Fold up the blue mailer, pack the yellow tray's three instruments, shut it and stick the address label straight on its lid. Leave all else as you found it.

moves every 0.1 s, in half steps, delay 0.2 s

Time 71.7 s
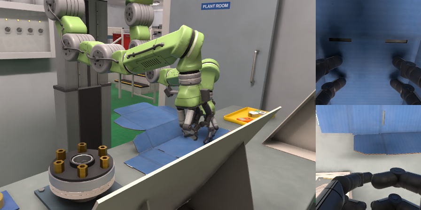C517 R526573413517599498564491577000t500500647i518511608m482511609r482489608e457527461 L540599474493599490577499436071t518542646i518455645m482457647r482543647e498549541

Li500506504
R501498502
R499498503 Li500506504
R501498502 Lt500503501
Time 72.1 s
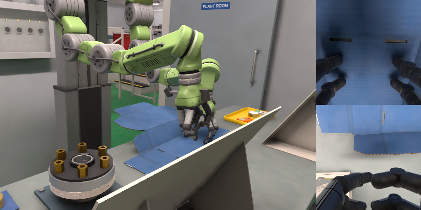C517 R526573413517599498564491577000t500500647i518511608m482511609r482489608e457527461 L540599474492599491576500436071t518542646i518455646m482457647r482543647e499548540

Li500507504
Lt501503501
R502502499 Li500507503
R505516496501500502500
R510536492
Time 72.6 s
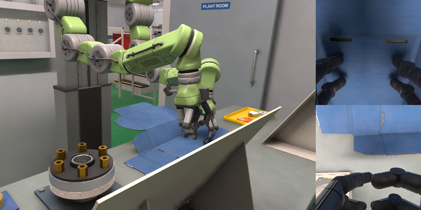C517 R526572414517598498564491577000t500500647i518511608m482511609r482489608e457528462 L540599474492599491576501436071t518542647i518456647m482457647r482543647e499548540

R510562492501500502500 Lt500503500i500508502
R505582496
R502584499 Lt500504500
R498572501
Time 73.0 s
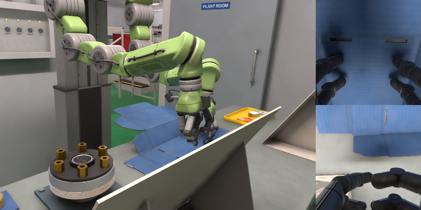C517 R527579413516599498564491577000t500500647i518511608m482511609r482489608e458529461 L540599474492599491576501435071t519542647i518456647m482457647r482543647e499548540

R489544506
R478518515 Li500508502
R464496524 Li500509502
R456488531
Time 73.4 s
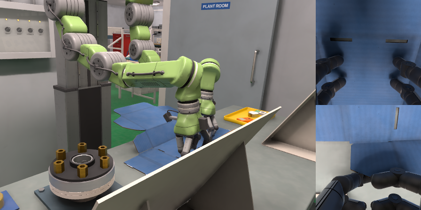C517 R526593414516599498564491577000t500500647i518511608m482511609r482489608e456534462 L540599475492599491576501435071t518543647i518456647m482457647r482543647e499548540

R456492542
R464500552501500502500
R479506559t500501500
R494506560
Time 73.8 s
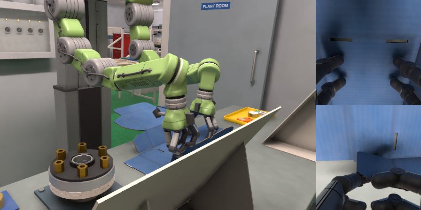C517 R517591420517599498564491577000t500500647i518511608m482511609r482489608e448541468 L540599475492599491576501435071t518543647i518456646m482457647r482543647e499548540

R514506561
R530510557
R543514548 Li500509503
R551520541
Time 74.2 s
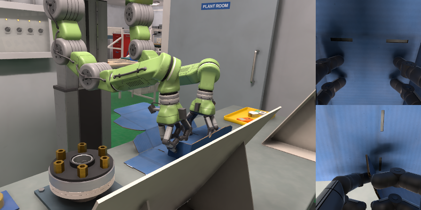C517 R515592432516599497564492577000t500499647i518511608m482511609r482489608e443545476 L539599475492599491576501435071t518543647i518456646m482457647r482543647e499548540

R555522527t501502499
R554522514
R539516502 Lt501502501i500509502
R523508498t500499500r500501501
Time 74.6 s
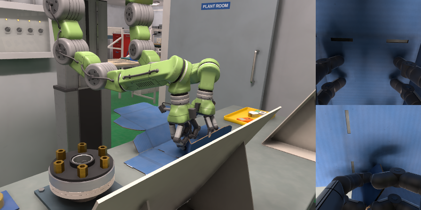C517 R524595441516599497564492577000t500500647i518511608m482511607r482488608e448545478 L539599475492599491576501435071t518544647i518457646m482457647r482543647e499548540

R509484495m500501502
R503456497m500501502
R503426497e507468495 Le491520516
R503412497t499500500
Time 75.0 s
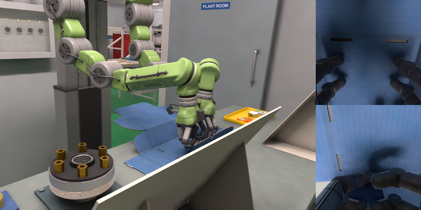C517 R529595442515599498564492577000t501500647i518511608m482511608r482489608e452543477 L539599475492599491576500435071t519543647i518456646m482457647r482543647e499548540

R505416496m500500499 Lt500502500
R505436496
R504462499
hold
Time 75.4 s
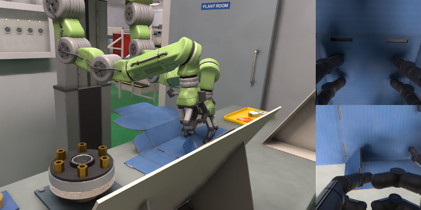C517 R529578442516599498564491577000t500500647i518511608m482511609r482489608e454537477 L539599475492599491576500435071t519543647i518457646m482457647r482543647e499548540

R503500497
R503502497
hold
Lt501501500
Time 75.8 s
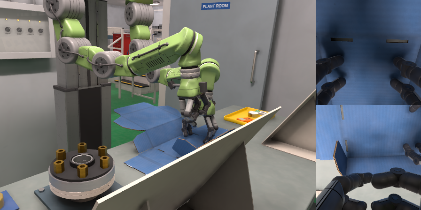C517 R529573442516599498564491577000t500500647i518511608m482511608r482489608e455534476 L539599475492599491576501435071t518544647i518457646m482457647r482543647e499548540

hold
R503504497
hold
R503504497 Li500510502
hold
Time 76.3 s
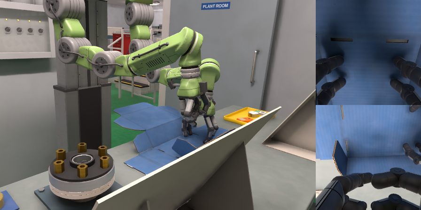C517 R529573441516599498564491577000t500500647i518511608m482511608r482489608e455534476 L539599475492599491576501435071t519543646i518456646m482457647r482543647e499548540

hold
R484504504500500504500 Lt500501501
R460504508497500510500
R429506516496500517500 Lt500501501
R408506522495500521500
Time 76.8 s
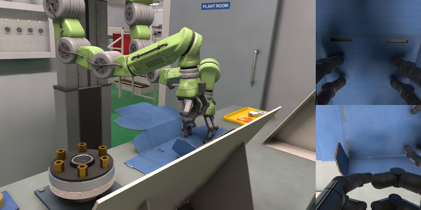C517 R527574442514599497564493577000t500500647i518511608m482511608r482489608e454534476 L540599475492599491576501435071t519543646i518456646m482457647r482543647e499548540

R394506525496500523500
R388506525495500526500 Li500511503
R386508525495502527500e429476539 Le491518516
R390510526495502527500
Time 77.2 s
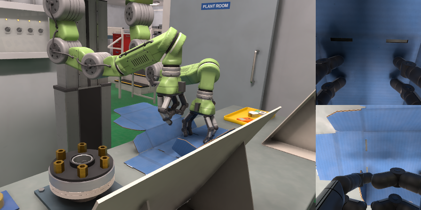C517 R507574446502600493564504577000t500500647i518511608m482511608r482489608e443536482 L539599475492599491576500435071t518543647i518456646m482457647r482543647e499549540

R410514521495500526500
R429522516496500523500 Li500511502
R456536508 L498538505
R476556505501500508500e480522510 Lt500499500i500510502
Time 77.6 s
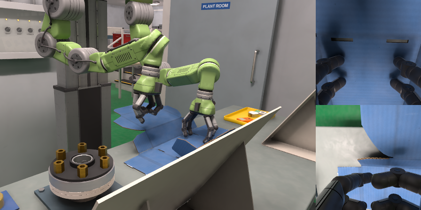C517 R485576451486598489563518576000t500500647i518511608m482511608r482489608e429533490 L539599475492599491576501435071t518544647i518457647m482457647r482543647e499549540

R491572499e489532506
R499578498
R508560493
R516534486
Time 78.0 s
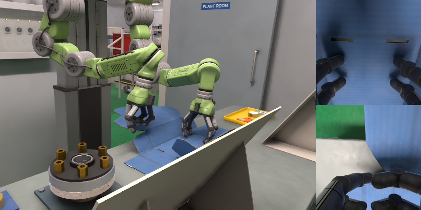C517 R480588452481597489562521576000t500500647i518511608m482511608r482489608e424537492 L539599475492599491576501436071t518544647i518457647m482457647r482543647e499549540

R526508473501500497500
R537492463503500497500
R549486460506500493500 Lt501499500i500510502
R555488465508500493500
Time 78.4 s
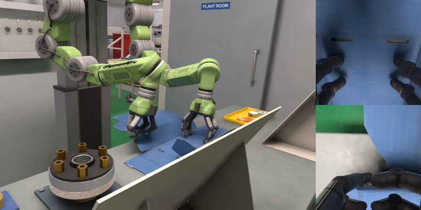C517 R483593449481598489562520576000t500500647i518511608m482511608r482489608e426541491 L539599475492599491576501436071t518544647i518457647m482457647r482543647e499550540

R561494475511502489500
R564500489513502489500i500501502
R563504509513500489500t501501500i500502503 Lt500498500
R557502526511500489500
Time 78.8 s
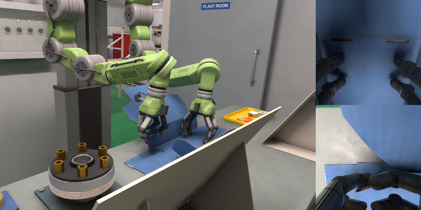C517 R494591443487599496564511576000t500499647i518510606m482511608r482489608e436539484 L539599475492599491576501435071t519544647i518457646m482457647r482543647e499550540

R544500543507500491500
R531502555506500493500t500502499i500500499
R516506560
R505510558
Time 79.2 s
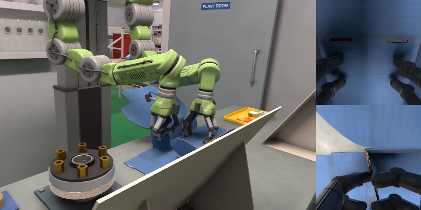C517 R504591450493600503564502577000t501499648i518511609m482511608r482489608e441539482 L540599475492599491576501435071t518543646i518456646m482457647r482543647e499550540

R497512544t500502499
R497508527 Lt500499501i500512502
R499490509
R501470502
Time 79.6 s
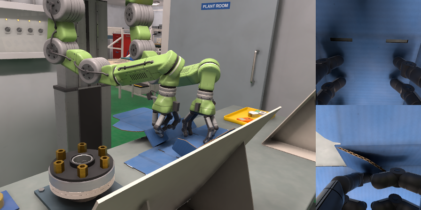C517 R504592461494600504564501577000t500500647i518511608m482511608r482489608e439542487 L540599475491599491576501435071t518543646i518456646m482457647r482543647e499550540

R504440499
R504424499
R506426498e506442498 Le489516517
R503444497t500499500e504444499 Le489518517
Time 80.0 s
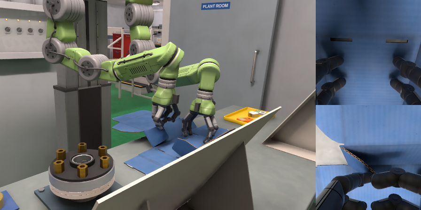C517 R504583462495600504564500577000t500501646i518511608m482511608r482489608e439539487 L540599475492599491576500436071t518543647i518456646m482457647r482543647e499550540

R503468497 Li500512502
hold
hold
hold
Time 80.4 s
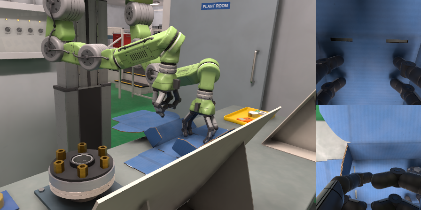C517 R504573462494600504564500577000t500500646i518511608m482511608r482489608e439529487 L539599475492599491577500436071t518543647i518456646m482457647r482543647e499550540

hold
Li500513502
Rt500500501i500500501m500500501
Rt502489504i500503511m500503511r500496511
Rt507470508i500520531m500520531r500480531
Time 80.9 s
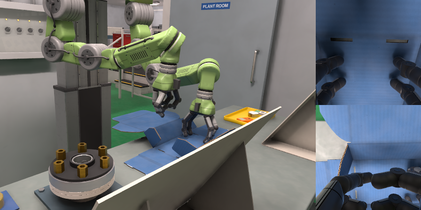C517 R504573462494600504564500577000t500500646i518511608m482511608r482489608e439529487 L539599475492599491577500436071t518543647i518456646m482457647r482543647e499550540

Rt511446504i500546537m500546537r500454537
Rt513446499i500555525m500555525r500445525
Rt510459493i500539508m500538508r500461508
Rt506480494 Lt501498500
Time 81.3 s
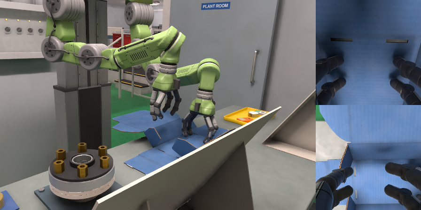C517 R504573462494600504564500577069t509457654i518543645m482543645r482458645e439529487 L539599475492599491577500436071t518543647i518456646m482457647r482543647e499550540

Rt504490495i500508498m500508498r500492498
Rt502496498i500505499r500495499
R503502497500498500500t501502499i500499499m500500499r500501499 Lt500498500
R503500490501486497500t500507501i500494502m500494502r500506502 Li500514503
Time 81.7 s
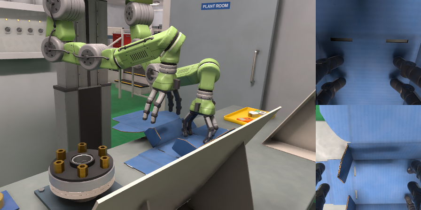C517 R504573462494600504564500577126t518427647i518572647m482571647r482428647e439529487 L539599475492599491576500435071t519543647i518456646m482457647r482543647e499550540

R503498484500472496500t500504500i500499500m500498500r500501500
R503496480500460496500t500502500i500498500m500498500r500502500
R502496478502456493500t500506501i500490502m500490502r500510502
R502496476502454493500t500500499i500500499m500500499r500500499 Li500514502
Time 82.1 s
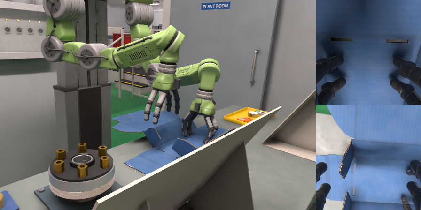C517 R504573460496600504553499585122t518432647i518570648m482569647r482430647e439529487 L540599475491599491576501435071t518543647i518456647m482457647r482543647e499550540

R502496476500452494500t500502500i500498499m500498499r500502499
R502494478500452494500t500502499i500500498m500500498r500500498
R502494478502454493500i500497499m500497499r500503499e497502493
R502496478502454493500t500503500i500496500m500496500r500504500e499508492 Le488514519
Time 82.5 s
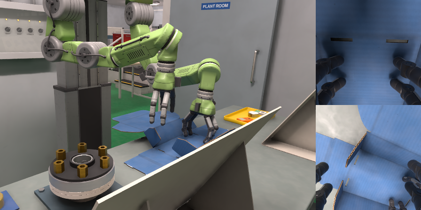C517 R504571455499600504522497597115t518435647i518565647m482565647r482435647e438527486 L540599475491599491576501436071t518543646i518456647m482457647r482543647e499550540

R502496476500454494500t500503500i500495500m500495500r500505500
R502494476500454494500t500503500i500495500m500495500r500505500
R500498477502454493500t500503500i500495500m500495500r500505500e500502489
R502496476502454493500t500502500i500495500m500495500r500505500 Li500514501
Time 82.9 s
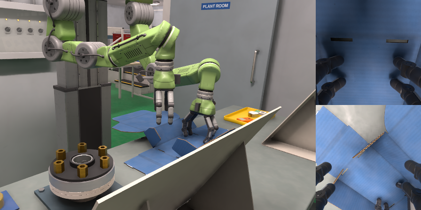C517 R504570451503600505489496599105t518439647i518560647m482560647r482440647e438527484 L539599475491599491576501436071t518543646i518457647m482457647r482543647e499549540

R502498476500454494500t500505500i500495500m500495500r500505500
R502496476500454494500t500503500i500495500m500495500r500505500
R501498478502452493500t500505500i500495500m500495500r500505500e498498490
R500500477502452493500t500503500i500495500m500495500r500505500e501502487 Le490514519
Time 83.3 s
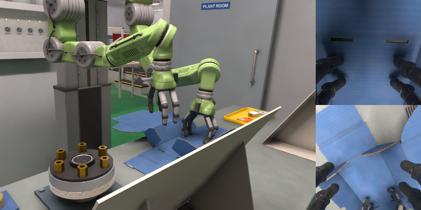C517 R504569447506600507457497590095t518444647i518554647m482554646r482446647e437527482 L539599475492599491576501436071t518543646i518457646m482457647r482543647e499550540

R500502477500454494500t500505500i500495500m500495500r500505500
R500500477500454494500i500495500m500496500r500505500 Lt500497501
R497504480500454494500t500506500i500495500m500495500r500505500
R496504478497454493500t500503500i500495500m500496500r500504500
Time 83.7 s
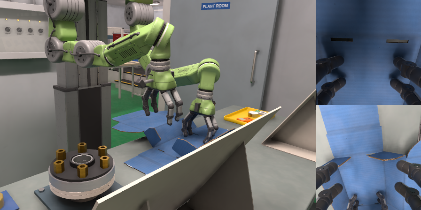C517 R503568442508599510429499570084t518449647i518548647m482548646r482452647e438526479 L539599475492599491576501436071t518543646i518457646m482457647r482543647e499549540

R498504477495454493500t500505500i500495500m500495500r500505500 Li500514502
R499504479495454493500t500503500i500496500m500496500r500504500e499508492 Le491514516
R496504478495454493500t500506500i500495500m500495500r500505500e499510492 Lt501497500
R496506478495454493500t500504500i500496500m500496500r500504500
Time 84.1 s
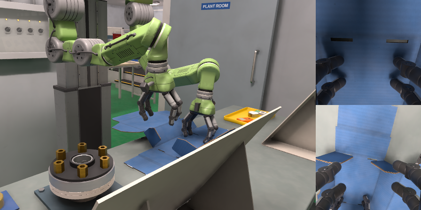C517 R502569438510599511410504543073t518454647i518543647m482543646r482457647e437524477 L539599475492599491577500436071t518543647i518457646m482457647r482543647e499550540

R496506478497454493500t500505500i500495500m500495500r500505500
R494506479497454493500t500505500i500496500m500495500r500505500
R492508479497454493500t500505500i500495500m500495500r500505500 Lt500497500i500515502
R495508481495454493500t500505500i500496500m500496500r500504500
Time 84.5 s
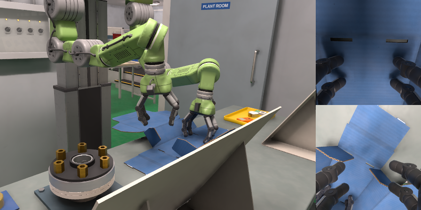C517 R500569434511599512401510511062t518460647i518538647m482538646r482462647e437525476 L540599475492599491576500435071t519543647i518456646m482457647r482543647e499549540

R495510481495454493500t500505500i500495500m500495500r500505500
R495510481495454493500t500505500i500496500m500495500r500504500
R493510481495454493500t500505500i500495500m500495500r500505500
R493510481495454493500t500505500i500495500m500496500r500504500e498510490 Le489516517
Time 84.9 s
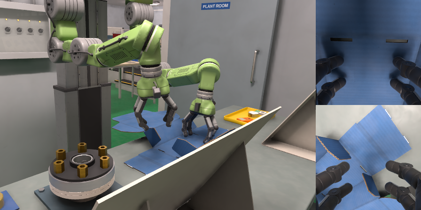C517 R498571431512598513404515477050t518466647i518533647m482532647r482468647e436524474 L540599475492599491576501435071t519543647i518456646m482457647r482543647e499549540

R496510482497452493500t500506499i500492499m500492499r500508499e500512489
R496512482497454493500t500514496i500480494m500480494r500521494
R493514481495456493500t500504500i500497500m500497500r500503500
R492516479496460495500t500502500i500497500m500497500r500503500 Li500516501
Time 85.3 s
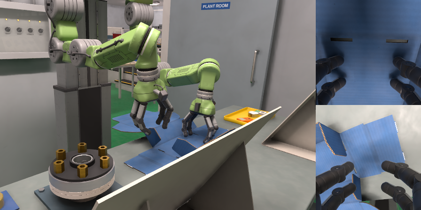C517 R496572427513598515418519446036t518474646i518525646m482525646r482475646e436525472 L540599475492599491576501435071t518543647i518456646m482457647r482543647e499549540

R489524476499468496500t500505499i500493499m500494499r500506499
R481544466499482498500t500499501i500503501m500503501r500497501
R473564461m500505502 Lt500497500
R473564463r500493502
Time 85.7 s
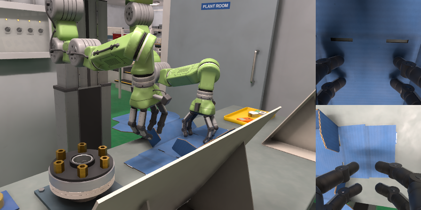C517 R494576423513598516435521427018t518481645i518515644m482516644r482484644e436524470 L539599475492599491576501436071t518543647i518457646m482457647r482543647e499549540

R481550473
R493528486
hold
hold
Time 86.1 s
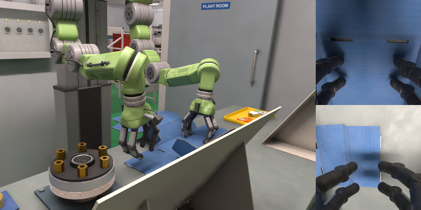C517 R488588416513598517436521426029t518477646i518522646m482522647r482478646e434528467 L539599475492599491577501436071t518544646i518457646m482457647r482543647e499549540

Lt500496500
Li500515502
hold
R504510494
R505522490500498500500
R506536487
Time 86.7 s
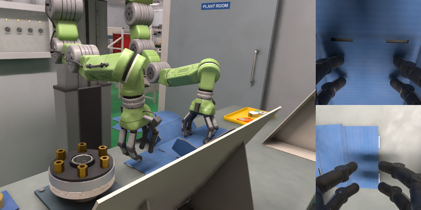C517 R488588416513598516436520426029t518477646i518522646m482522647r482478646e434529467 L539599475492599491577501436071t518543646i518457646m482457647r482543647e499549540

R506544487500496500500
R505542492 Lt501496501
R506536498 Li500516502
R507526502
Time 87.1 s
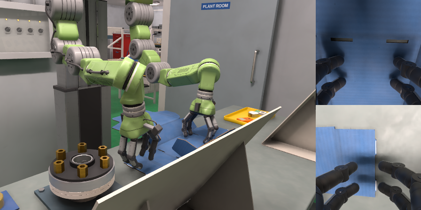C517 R489594414512598516437520425029t518477646i518522646m482522647r482478646e435531465 L539599475492599491577501436071t518543646i518457646m482457647r482543647e499549540

hold
hold
Ri500501501m500501500 Lt500496500
hold
